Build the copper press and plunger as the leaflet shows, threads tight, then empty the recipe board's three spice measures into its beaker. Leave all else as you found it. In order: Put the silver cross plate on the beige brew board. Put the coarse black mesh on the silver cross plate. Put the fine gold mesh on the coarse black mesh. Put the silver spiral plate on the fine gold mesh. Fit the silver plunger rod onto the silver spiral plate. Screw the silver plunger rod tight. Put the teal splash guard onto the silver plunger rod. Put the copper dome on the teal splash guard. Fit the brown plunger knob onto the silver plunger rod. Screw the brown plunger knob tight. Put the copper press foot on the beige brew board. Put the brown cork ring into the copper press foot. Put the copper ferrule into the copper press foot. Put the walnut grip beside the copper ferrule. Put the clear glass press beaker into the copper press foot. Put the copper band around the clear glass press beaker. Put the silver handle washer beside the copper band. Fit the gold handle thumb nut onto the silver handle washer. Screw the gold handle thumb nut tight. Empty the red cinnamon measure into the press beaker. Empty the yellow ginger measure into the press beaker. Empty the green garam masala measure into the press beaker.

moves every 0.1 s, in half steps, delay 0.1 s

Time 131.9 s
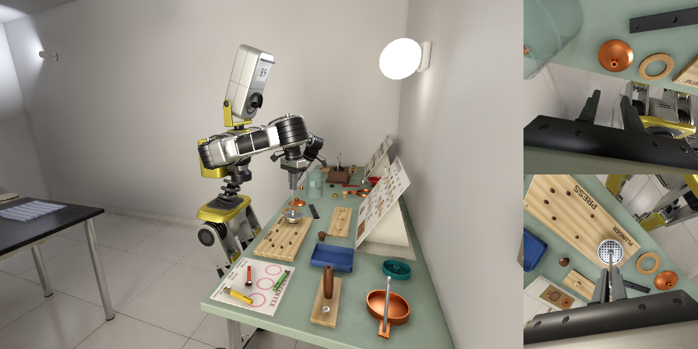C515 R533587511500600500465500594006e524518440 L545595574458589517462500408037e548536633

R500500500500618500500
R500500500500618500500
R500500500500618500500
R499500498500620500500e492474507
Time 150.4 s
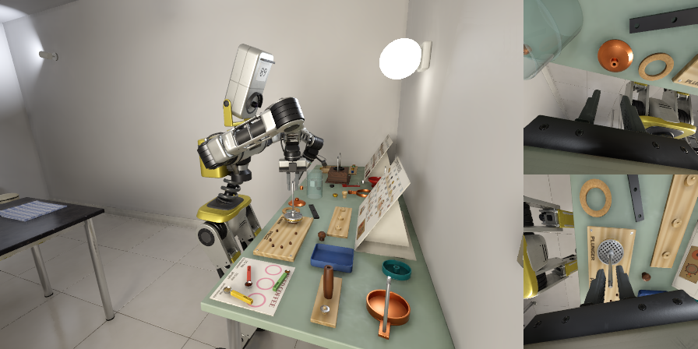C515 R532587510500600500600500496020e521507443 L545595574458589517462500408037e548536633

hold
hold
R500500500
R500500500500526500500
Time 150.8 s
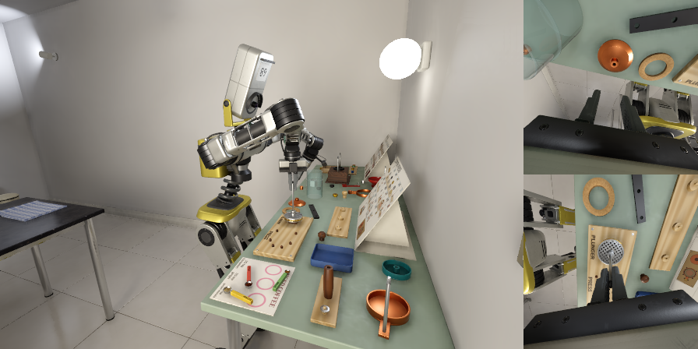C515 R532587510500600500600500496006e521507443 L545595574458589517462500408037e548536633

R500500500500570500500
R500500500500600500500
R500500500500610500500e490468517
R500500500500612500500
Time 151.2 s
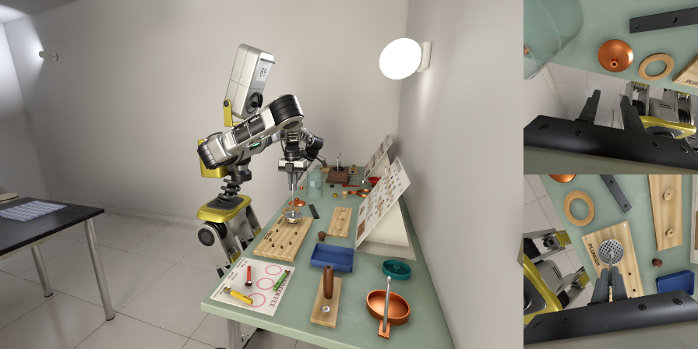C515 R532587510500600500578500437006e520503445 L545595574458589517462500408037e548536633

R500500500500612500500
R498500501500612500500
R499500503499612498500e483462528
R501500502498612501500
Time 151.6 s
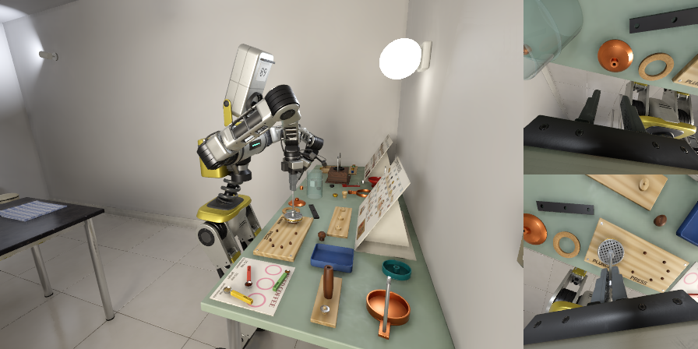C515 R532587511500600500506500400006e517496450 L545596574458589517462500408037e548536633

R500500500500614500500
R500500500500614500500
R500500500500612500500
R501500502500612500500
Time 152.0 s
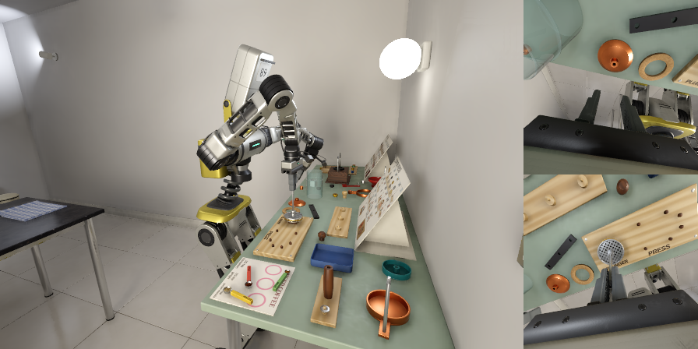C515 R532587511500600500430500428006e513489456 L545595574458589517462500408037e548536633

R500500500500612500500
R500500500500612500500
R502500499500612500500
R502500499500588500500
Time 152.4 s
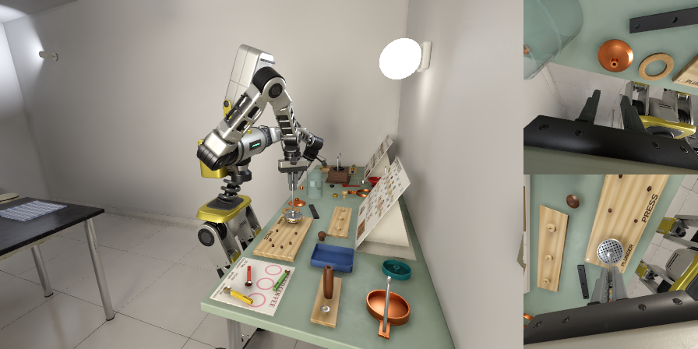C515 R532587511500600500400500503007e508482465 L545595574458589517462500408037e548536633

R500500500500544500500
hold
R500500500
hold
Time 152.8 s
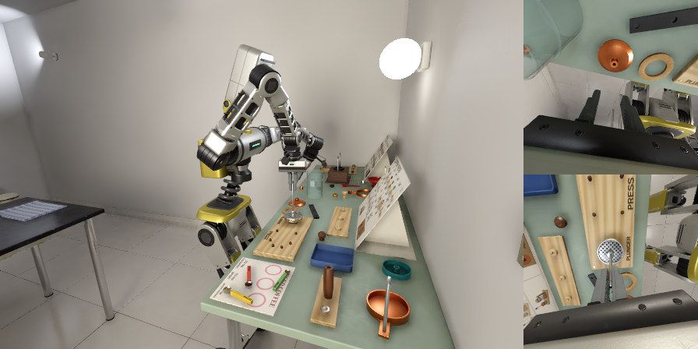C515 R532587511500600500403500523006e506481467 L545595574458589517462500408037e548536633

R500500500500500500514
hold
hold
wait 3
R500490500500486500500
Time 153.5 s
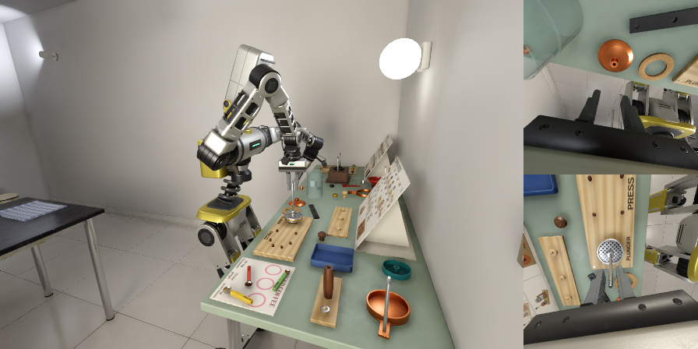C515 R532587511500600500403500523020e506481467 L545595574458589517462500408037e548536633

R500474500500462500500
R500462500500442500500
R500456500500432500500
R500452500500428500500
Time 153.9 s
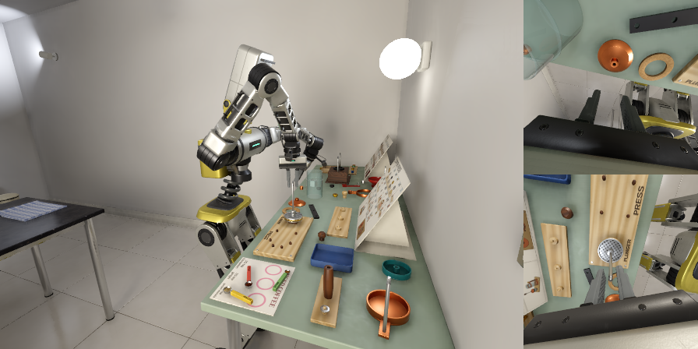C515 R532581511500600500400500492020e506481460 L545595574458589517462500408037e548536633

R502450499500424500500
R502460499498440501500
R500480500498470501500
hold
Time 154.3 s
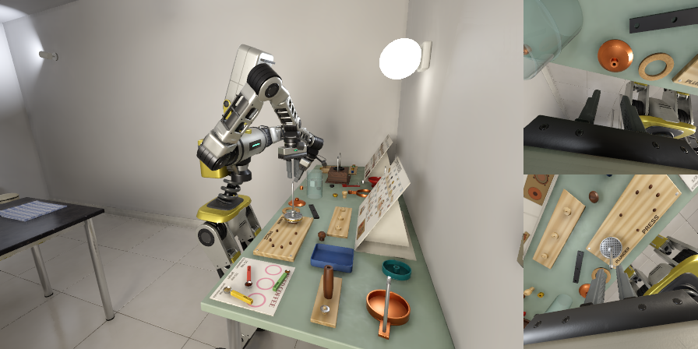C515 R532572510500600500415500447020e506483453 L545595574458589517462500408037e548536633

hold
hold
R519502473497496497505
R542502443493488494512
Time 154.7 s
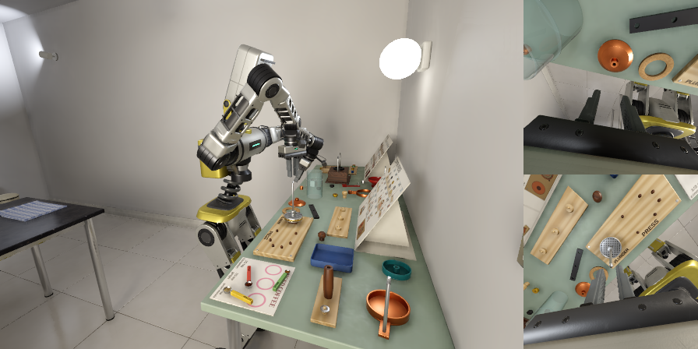C515 R534572509501600498416500445020e506483452 L545595574458589517462500408037e548536633

R561500416490484491500
R571500401486480491507
R576500397485478489500
R576500397487478488507
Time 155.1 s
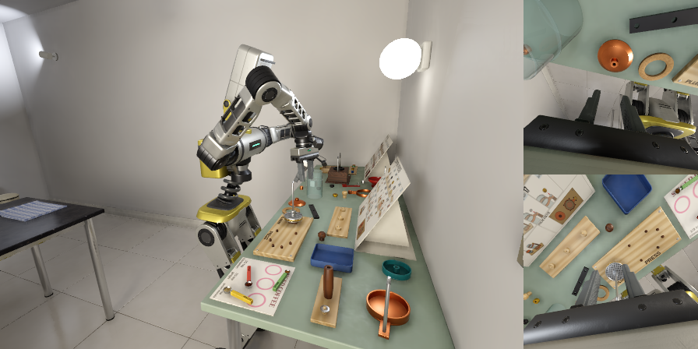C515 R548572489508599491425500434039e504487442 L545595574458589517462500408037e548536633

R577498396486480486500e489514461
R577498396486480486508e489514466
R577498396488478485500e491518465
R577498396488478485507
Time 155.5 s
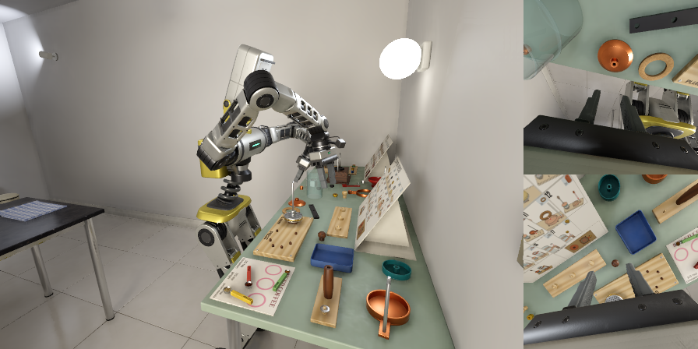C515 R565572467519597484436500423054e502491434 L545596574458589517462500408037e548536633

R576498399487478484500e496538452
R576498399489478483507e497548449
R578500398492480484500
R579500400491478482509e501554459
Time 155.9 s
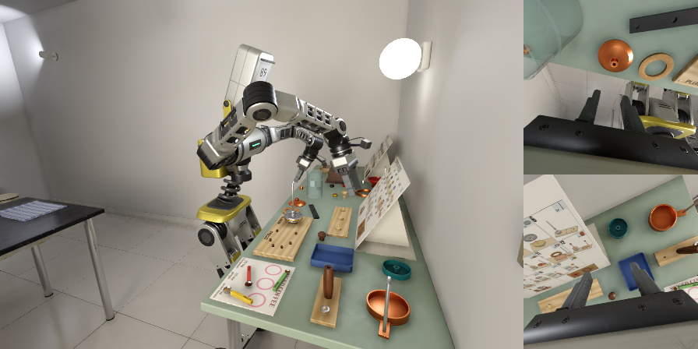C515 R583572443534592481451500413077e502499424 L545595574458589517462500408037e548536633

R578510403490476480500e502558461
R575528406490476480510
R564556423491474478500
R549582444492472475507e499574466
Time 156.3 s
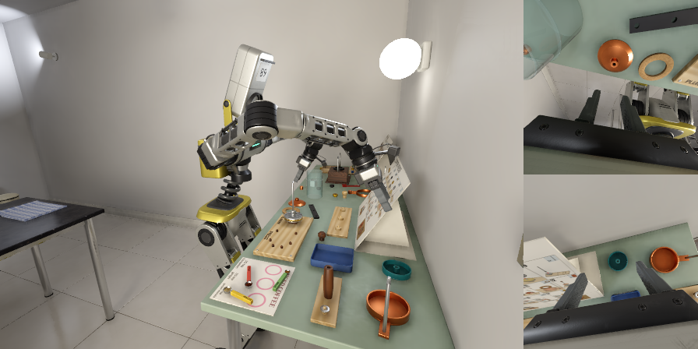C515 R596578426548586482465500406087e503512417 L545595574458589517462500408037e548536633

R531604469493474477500e498580468
R516614492496476478505e499578477
R509612505497480482500e497580482
R503600507499484486500e499580487
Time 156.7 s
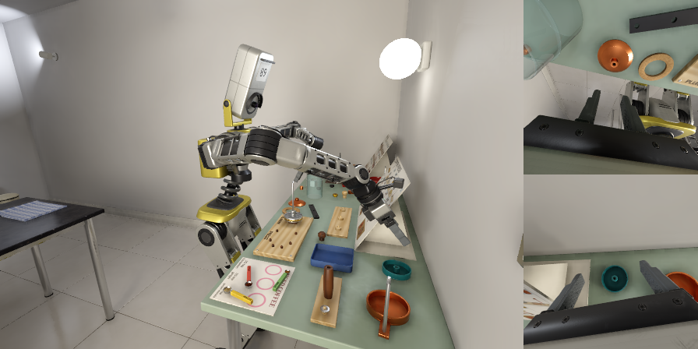C515 R601601422563577489482500402099e503529412 L545595574458589517462500408037e548536633

R502574506501490491500e500554496
R501548504500496496500
R501526502
R499518503
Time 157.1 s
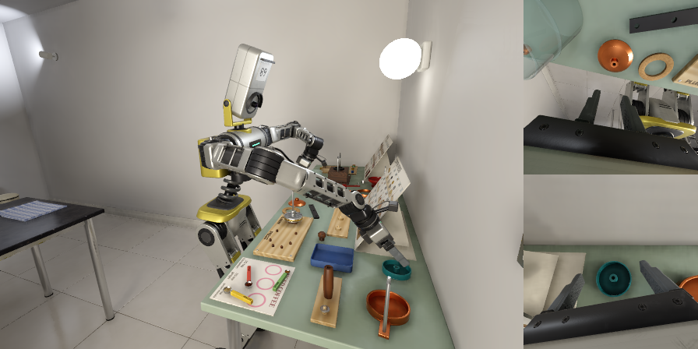C515 R601613422566574491487500401099e503538412 L545595574458589517462500408037e548536633

R501508502
hold
hold
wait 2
R502518499
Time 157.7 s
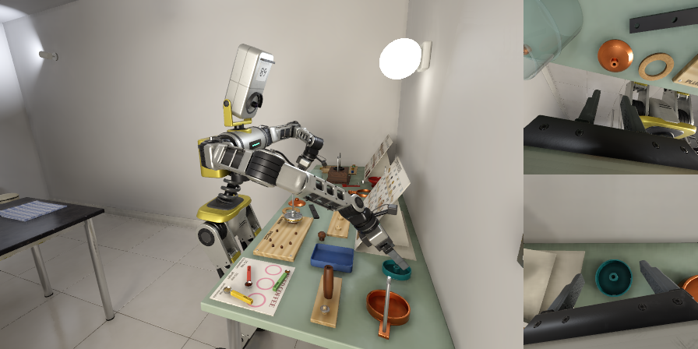C515 R601614423566574491487500401099e503538412 L545595574458589517462500408037e548536633

R503536501
R503546501
R502542499
R500534500
